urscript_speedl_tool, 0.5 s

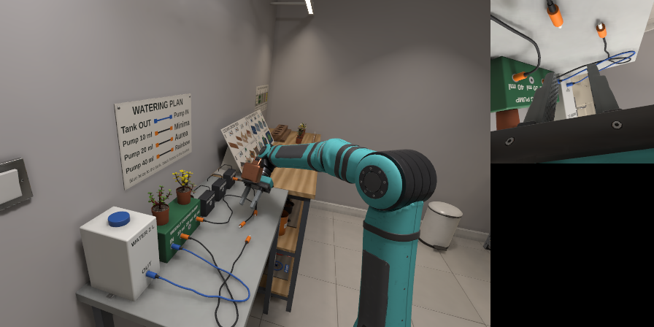R 38 474 827, -39 64 -66, 86 0 -51, 35. Camera 1420, 2 35 94, 100 -6 0

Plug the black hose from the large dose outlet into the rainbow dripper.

speedl(in_tool([0.091, -0.012, 0.087, 0.00, 0.00, 0.00]), a=5)
rq_move(181)
